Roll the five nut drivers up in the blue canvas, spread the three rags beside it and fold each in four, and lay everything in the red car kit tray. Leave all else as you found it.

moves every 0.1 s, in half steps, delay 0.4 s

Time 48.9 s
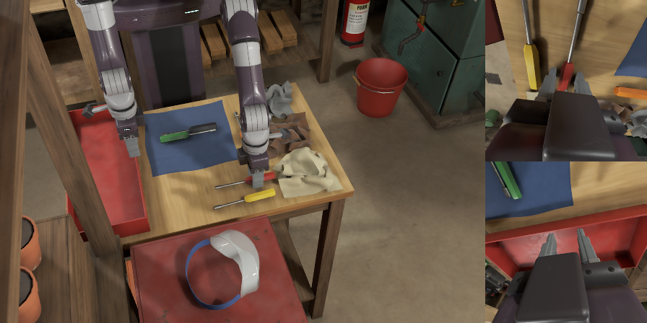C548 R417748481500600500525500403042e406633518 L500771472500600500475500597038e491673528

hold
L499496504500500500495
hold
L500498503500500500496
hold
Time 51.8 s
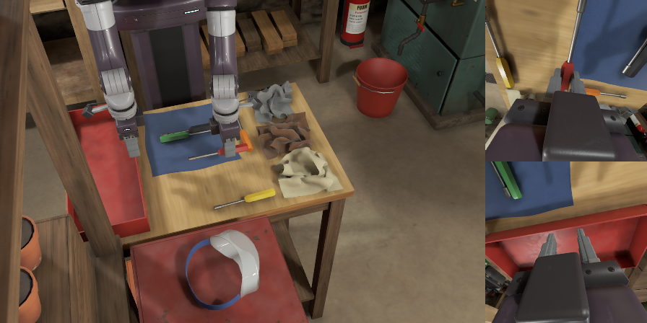C548 R417748481500600500525500403042e406633518 L480760491500600499475501597022e480647531

L457508560
L461508556
L465508551
Re500502500 L472508542e474498499
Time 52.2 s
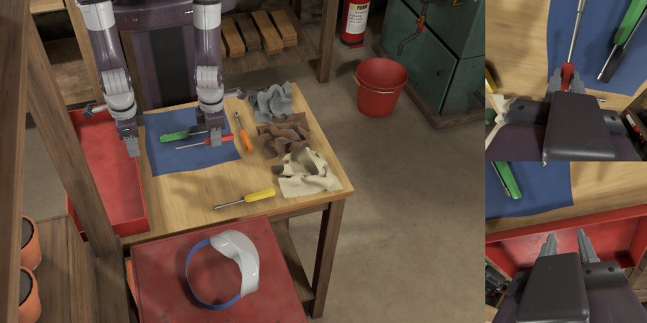C548 R417748481500600500525500403042e406633518 L470761502500600499475501597022e473642534

L481506529
L490504515
hold
L500496503
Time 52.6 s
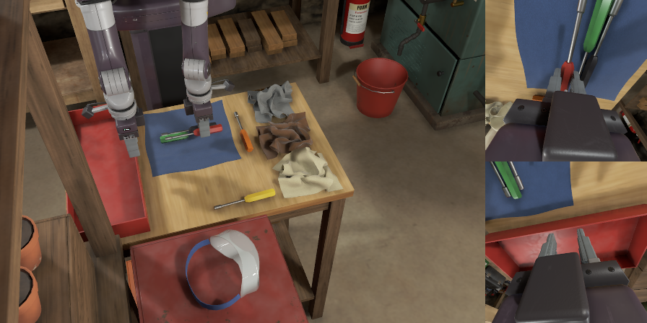C548 R417748481500600500525500403042e406633518 L462763513500600499475501597022e466640536

hold
L500500503
L500506503
L502510501
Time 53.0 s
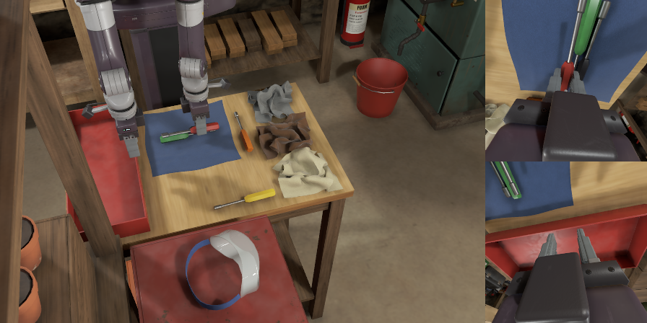C548 R417748481500600500525500403042e406633518 L460764516500600500475500597022e464640536

L500514500
L500516500
L500514503
L500510503
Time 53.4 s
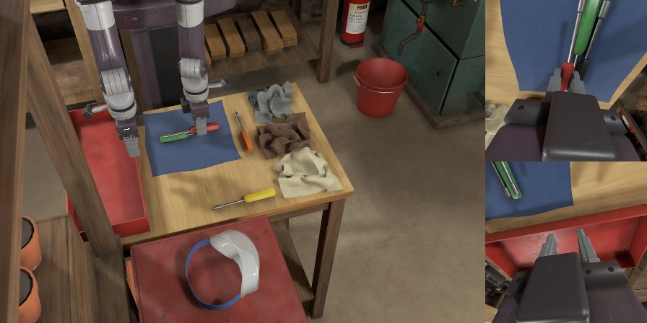C548 R417748481500600500525500403042e406633518 L460765516500600500475500597022e464641536

L502506501
hold
hold
hold
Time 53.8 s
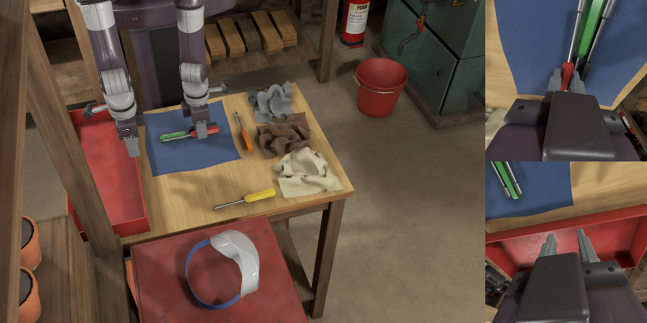C548 R417748481500600500525500403042e406633518 L460768516500600500475500597022e464644535

hold
L500498503
hold
hold
L500498503500500500510
L500498503500500500505
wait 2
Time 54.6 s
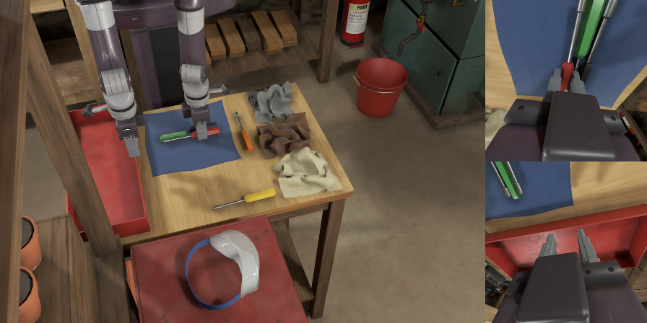C548 R417748481500600500525500403042e406633518 L460769516500600500475500597022e464645535

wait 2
L500480500
L500464500
L500458503
L502460501
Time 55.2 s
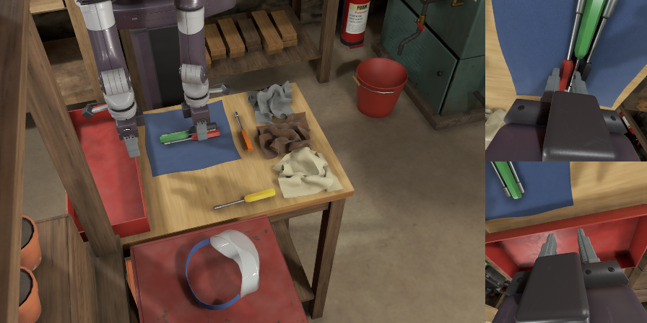C548 R417748481500600500525500403042e406633518 L460769516500600500475500597027e464645535

L505472497
L513484488500500500503
L522490477498500499500
L531492466
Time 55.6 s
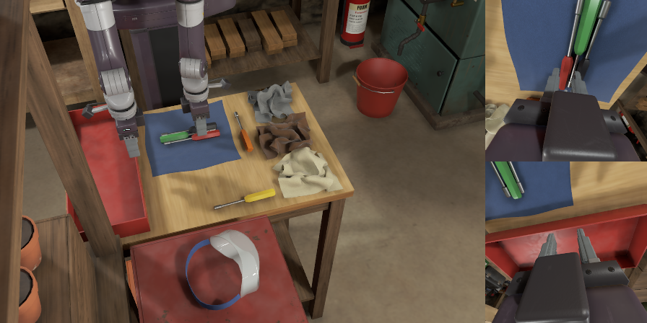C548 R417748481500600500525500403042e406633518 L460763516500600500475500597027e464639536

L540492455496498499500
L545492449
L551492443496498499500
L554494439494498498500
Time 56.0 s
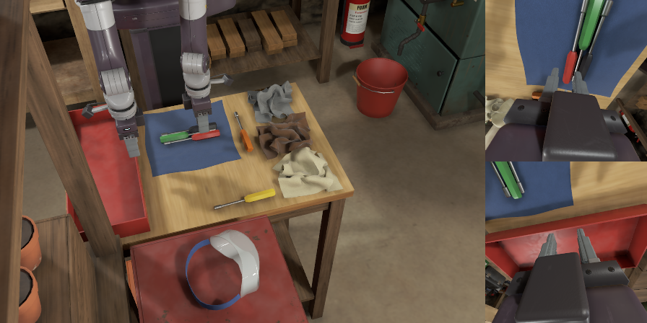C548 R417748481500600500525500403042e406633518 L463759513500600499475501597030e466636537

L554496436494498498500
L551496436494498498503
L547496438493498499500
L543498440493498499500
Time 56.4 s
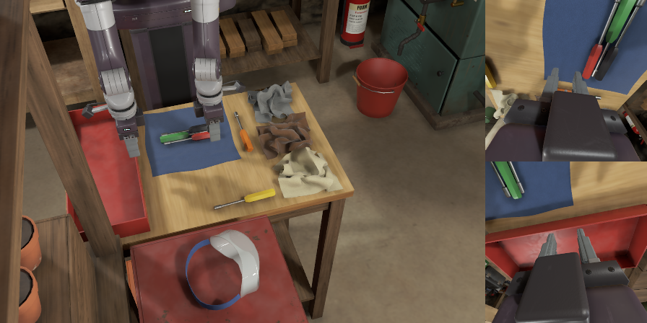C548 R417748481500600500525500403042e406633518 L472757502500600497474503596030e473638534

L539500439491498498500
L537504437491498495500
L538508433490498497500
L538512430490498497500
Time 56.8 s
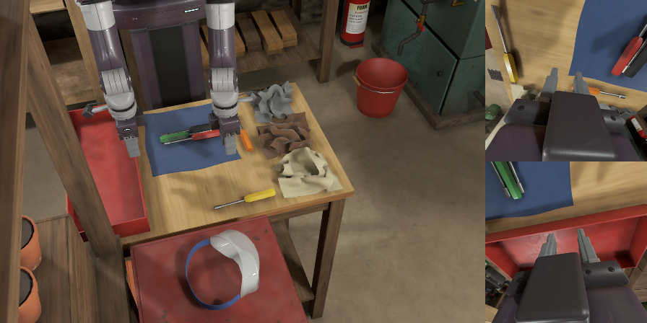C548 R417748481500600500525500403042e406633518 L483757488501600494472507596033e481643532

L534516435490498497500
L529516441488498495500
L523512451490498497500
L516508466491498498500
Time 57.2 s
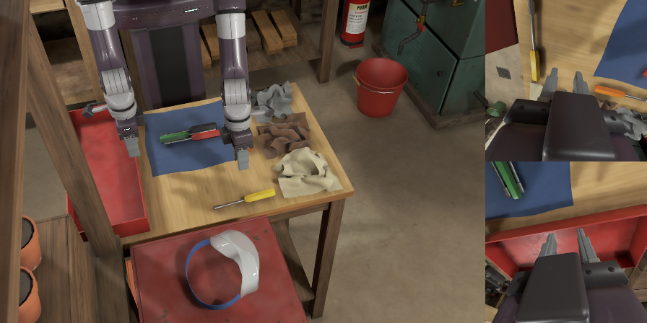C548 R417748481500600500525500403042e406633518 L492758474503599488471512595033e485651529

L507504482
hold
hold
hold
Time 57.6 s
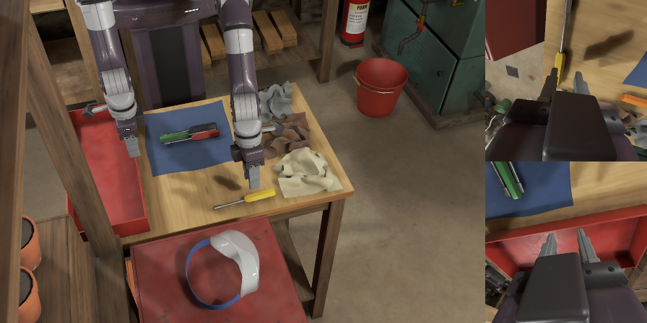C548 R417748481500600500525500403042e406633518 L498761461506598482470519594033e488664527

L500498503
hold
L500504503
L500512500
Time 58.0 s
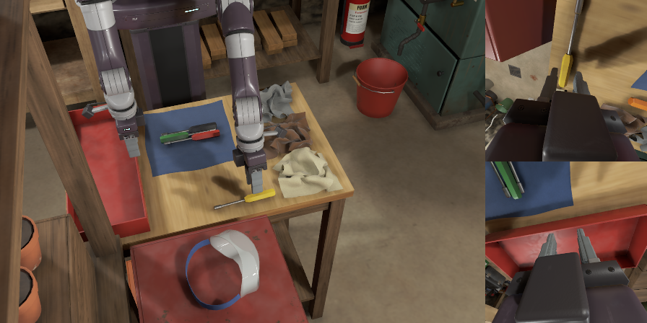C548 R417748481500600500525500403042e406633518 L499762458506598480470521593033e488667527

L500518497
L500522497
L500524497
L501522498
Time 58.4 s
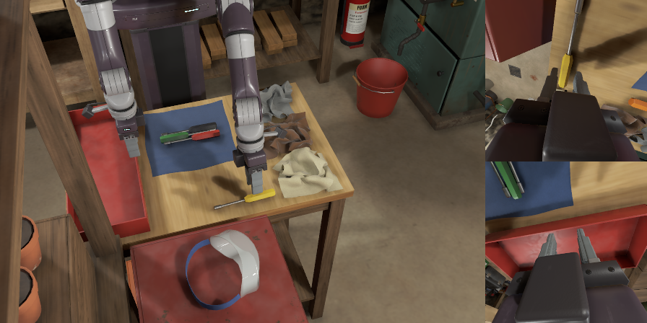C548 R417748481500600500525500403042e406633518 L500763458506598480470521593033e488668527

L501518498
L502512501
L500504503
hold
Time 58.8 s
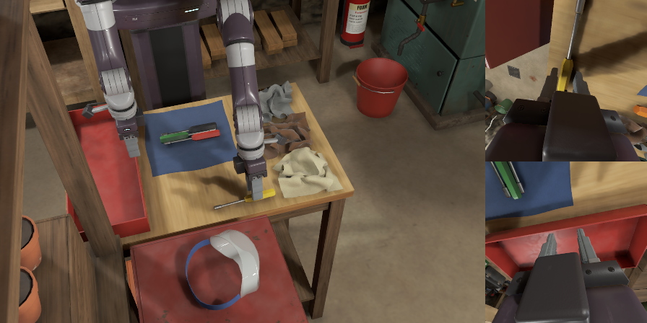C548 R417748481500600500525500403042e406633518 L500769457506598480470521593033e488676528

hold
hold
hold
L500498503500500500495
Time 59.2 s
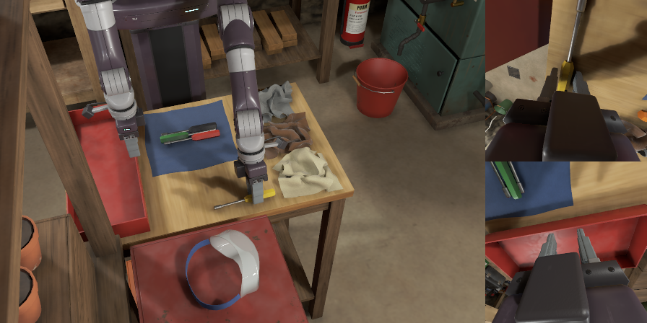C548 R417748481500600500525500403042e406633518 L500771456506598480470521593033e488681528

hold
L499498504500500500495
hold
L499496504500500500495
hold
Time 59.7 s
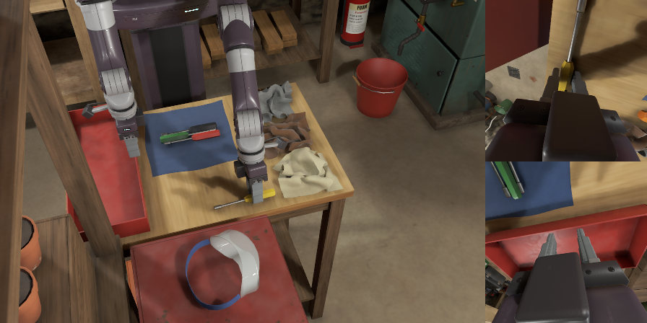C548 R417748481500600500525500403042e406633518 L500771456506598480470521593028e488681528

hold
hold
L500498503500500500495
hold
hold
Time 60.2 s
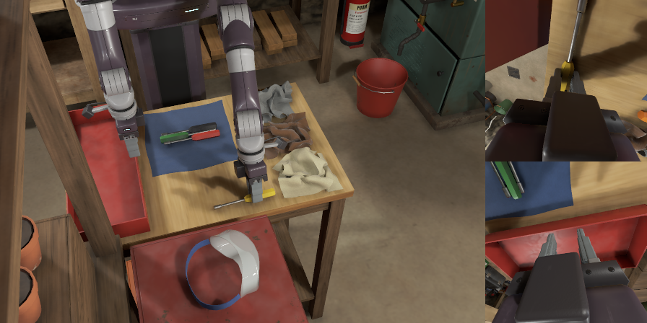C548 R417748481500600500525500403042e406633518 L500771456506598480470521593021e488682528

hold
hold
L499496504
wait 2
L499482507
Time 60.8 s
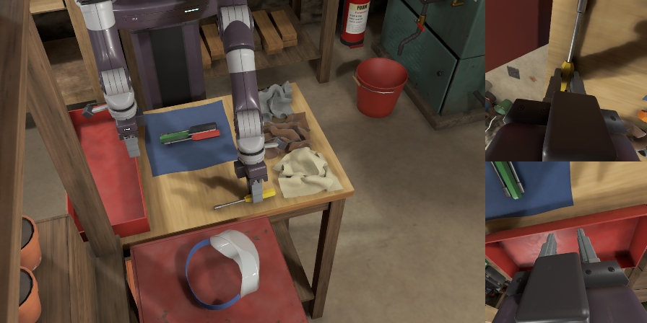C548 R417748481500600500525500403042e406633518 L500771456506598480470521593021e488682529

L498468512
L496460517
L493464523
L488470529
